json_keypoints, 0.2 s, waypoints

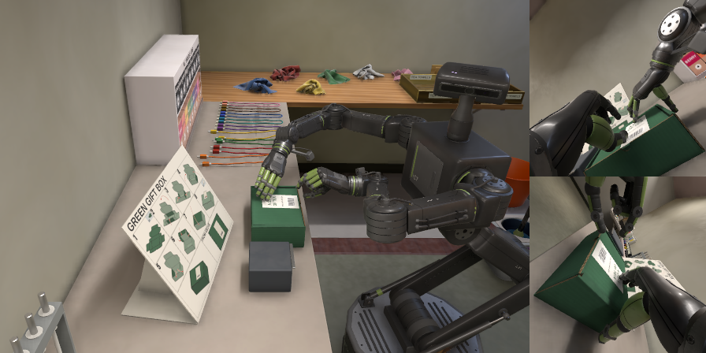R 576 -121 68, 48 21 -85, 14 94 32, 96, tips 15 -12 123, 20 108 123, 4 106 125, -13 107 122, -28 104 102. L 471 -41 119, 80 -14 -59, -57 12 -81, 12, tips 15 -28 124, 15 -66 125, 7 -44 74, -10 -40 66, -22 -40 59. Base. Camera 779 1074 804, -14 -86 -49, -99 15 2
{"right": {"points": [518.6, -146.7, 170.0, 567.8, -175.4, 49.5, 584.3, -66.6, 86.1], "thumb": [15.0, -12.3, 123.0], "index": [20.1, 108.5, 123.1], "middle": [4.0, 106.0, 125.4], "ring": [-12.6, 106.5, 121.9], "little": [-28.4, 104.1, 102.4]}, "left": {"points": [375.4, -24.1, 188.8, 461.8, -39.4, 105.4, 480.4, -43.3, 131.7], "thumb": [15.3, -27.6, 124.1], "index": [15.4, -66.3, 125.1], "middle": [6.5, -43.7, 74.0], "ring": [-9.9, -40.3, 65.8], "little": [-21.8, -39.5, 59.0]}, "base": [0.0, 0.0, 0.000]}

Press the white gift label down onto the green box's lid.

{"right": {"points": [510.8, -142.6, 158.4, 566.3, -176.2, 42.0, 583.6, -66.8, 76.4], "thumb": [15.2, -12.0, 123.3], "index": [22.5, 103.3, 125.0], "middle": [4.0, 106.0, 125.0], "ring": [-12.6, 106.7, 121.8], "little": [-28.3, 104.4, 102.5]}, "left": {"points": [375.5, -24.1, 188.7, 462.1, -39.4, 105.5, 480.5, -43.3, 131.5], "thumb": [15.1, -27.7, 124.1], "index": [15.3, -66.1, 125.0], "middle": [6.4, -43.0, 73.5], "ring": [-9.9, -40.3, 65.9], "little": [-21.6, -39.5, 59.1]}, "base": [0.1, -0.1, 0.000]}
